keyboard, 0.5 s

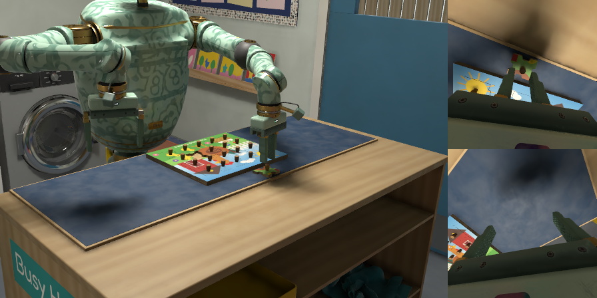R -253 421 1193, 0 100 0, -94 0 -33, 110. L 136 502 1354, 3 100 -2, -62 0 -78, 29. Base. Camera 560, 1 34 94, 100 -3 0

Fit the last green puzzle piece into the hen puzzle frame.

L> d1 f12 w1
